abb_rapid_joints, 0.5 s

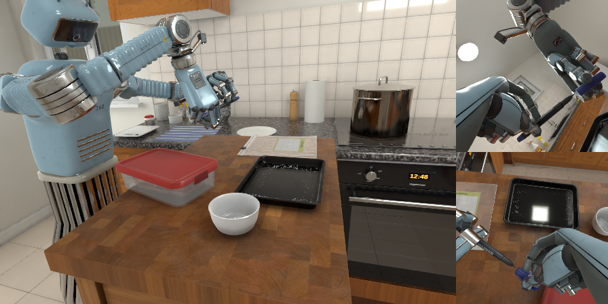R joints 86 43 -47 91 89 -99 97, 516 8 172, -54 55 -64, 66 -20 -72, 6, tips 17 75 127, 27 98 128, 8 98 127, -10 65 58, -22 63 51. L joints 35 72 -28 129 11 -26 52, 565 109 205, 67 -20 -71, -52 55 -65, 4, tips 16 -78 126, 24 -99 127, 4 -98 127, -10 -64 58, -22 -63 51. Torso joints 389. Camera 847 -725 339, -31 89 -33, 95 31 -6
T_ROB_R: MoveAbsJ [86.4,43.4,-47.2,90.7,88.6,-98.8,96.8], vmax, fine, tool0;
T_ROB_R: g_MoveTo 6.1;
T_ROB_R: Set_thumb [16.8,74.9,126.8];
T_ROB_R: Set_index [26.8,97.5,127.8];
T_ROB_R: Set_middle [8.4,97.7,127.5];
T_ROB_R: Set_ring [-9.7,64.8,57.9];
T_ROB_R: Set_little [-21.8,63.0,50.8];
T_ROB_L: MoveAbsJ [35.5,71.7,-27.6,128.7,10.6,-25.5,52.1], vmax, fine, tool0;
T_ROB_L: g_MoveTo 3.7;
T_ROB_L: Set_thumb [15.7,-78.4,125.7];
T_ROB_L: Set_index [24.2,-99.0,127.1];
T_ROB_L: Set_middle [4.2,-98.2,127.1];
T_ROB_L: Set_ring [-9.8,-63.9,58.0];
T_ROB_L: Set_little [-21.6,-62.5,51.3];
Set_torso [389.5];

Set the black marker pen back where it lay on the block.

T_ROB_R: MoveAbsJ [85.0,45.3,-46.5,93.3,89.2,-98.8,97.2], vmax, fine, tool0;
T_ROB_R: g_MoveTo 0.0;
T_ROB_R: Set_thumb [20.5,102.1,113.9];
T_ROB_R: Set_index [22.2,80.7,121.8];
T_ROB_R: Set_middle [5.0,80.7,120.6];
T_ROB_R: Set_ring [-10.0,65.0,57.2];
T_ROB_R: Set_little [-21.4,62.9,51.2];
T_ROB_L: MoveAbsJ [35.4,73.2,-27.2,127.1,11.7,-23.2,52.3], vmax, fine, tool0;
T_ROB_L: g_MoveTo 0.0;
T_ROB_L: Set_thumb [19.1,-100.9,115.1];
T_ROB_L: Set_index [22.5,-84.1,122.1];
T_ROB_L: Set_middle [5.2,-83.0,121.1];
T_ROB_L: Set_ring [-10.2,-64.4,57.7];
T_ROB_L: Set_little [-21.3,-62.5,51.4];
